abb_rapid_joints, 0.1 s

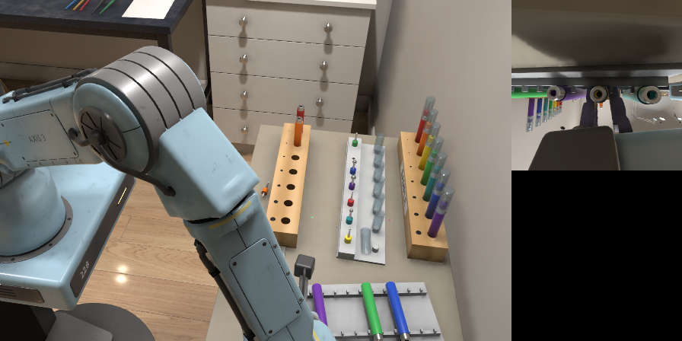R joints 24 55 -2 95 26 76 -6, 556 -96 25, -1 72 -70, -97 -18 -17, 15. Torso joints 506. Camera 546 -500 684, -11 74 -67, 99 15 1
MoveAbsJ [23.6,54.9,-2.5,95.0,26.2,76.5,-6.4], vmax, fine, tool0;
g_MoveTo 15.0;
Set_torso [505.7];

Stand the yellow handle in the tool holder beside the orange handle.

g_MoveTo 0.0;
